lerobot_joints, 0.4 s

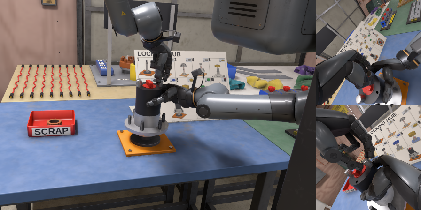R joints -23 -3 -31 94 -23 -2 92, 479 20 169, 43 85 -29, 88 -47 -5, 76, tips 10 1 123, 28 93 125, 6 95 125, -17 96 121. L joints 108 40 -139 109 -26 -12 142, 467 -13 235, 0 0 -100, -57 82 0, 20, tips 17 -28 123, 25 -65 124, 6 -65 125, -13 -40 67. Torso joints 907. Base. Camera -294 539 505, 76 -55 -36, -56 -83 8
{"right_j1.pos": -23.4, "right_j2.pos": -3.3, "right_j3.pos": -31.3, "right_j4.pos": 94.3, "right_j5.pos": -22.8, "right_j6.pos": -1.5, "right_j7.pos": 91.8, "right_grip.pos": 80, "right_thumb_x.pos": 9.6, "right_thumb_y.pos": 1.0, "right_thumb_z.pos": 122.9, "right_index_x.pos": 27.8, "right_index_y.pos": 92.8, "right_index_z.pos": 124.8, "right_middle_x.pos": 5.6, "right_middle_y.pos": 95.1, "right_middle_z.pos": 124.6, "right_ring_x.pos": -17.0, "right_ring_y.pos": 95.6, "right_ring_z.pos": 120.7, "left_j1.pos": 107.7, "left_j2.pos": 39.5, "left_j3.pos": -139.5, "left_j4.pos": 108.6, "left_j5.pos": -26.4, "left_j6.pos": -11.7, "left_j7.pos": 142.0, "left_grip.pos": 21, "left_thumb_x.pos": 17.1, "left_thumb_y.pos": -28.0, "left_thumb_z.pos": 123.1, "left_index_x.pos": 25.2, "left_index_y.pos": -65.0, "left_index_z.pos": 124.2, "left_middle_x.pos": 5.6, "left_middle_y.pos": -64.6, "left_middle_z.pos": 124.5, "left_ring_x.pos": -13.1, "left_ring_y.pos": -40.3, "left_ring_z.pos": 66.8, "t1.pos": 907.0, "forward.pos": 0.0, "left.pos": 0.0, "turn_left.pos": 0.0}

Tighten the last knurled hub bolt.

{"right_j1.pos": -23.6, "right_j2.pos": -3.2, "right_j3.pos": -31.4, "right_j4.pos": 94.7, "right_j5.pos": -22.8, "right_j6.pos": -1.7, "right_j7.pos": 91.9, "right_grip.pos": 64, "right_thumb_x.pos": 16.6, "right_thumb_y.pos": 43.0, "right_thumb_z.pos": 118.9, "right_index_x.pos": 27.8, "right_index_y.pos": 68.8, "right_index_z.pos": 124.8, "right_middle_x.pos": 3.6, "right_middle_y.pos": 81.1, "right_middle_z.pos": 124.6, "right_ring_x.pos": -16.0, "right_ring_y.pos": 88.7, "right_ring_z.pos": 121.7, "left_j1.pos": 105.7, "left_j2.pos": 41.2, "left_j3.pos": -137.5, "left_j4.pos": 107.4, "left_j5.pos": -29.0, "left_j6.pos": -9.0, "left_j7.pos": 140.1, "left_grip.pos": 12, "left_thumb_x.pos": 17.2, "left_thumb_y.pos": -31.9, "left_thumb_z.pos": 123.1, "left_index_x.pos": 25.0, "left_index_y.pos": -60.7, "left_index_z.pos": 124.2, "left_middle_x.pos": 5.6, "left_middle_y.pos": -58.2, "left_middle_z.pos": 124.5, "left_ring_x.pos": -13.2, "left_ring_y.pos": -40.2, "left_ring_z.pos": 66.1, "t1.pos": 907.2, "forward.pos": 0.0, "left.pos": 0.0, "turn_left.pos": 0.0}
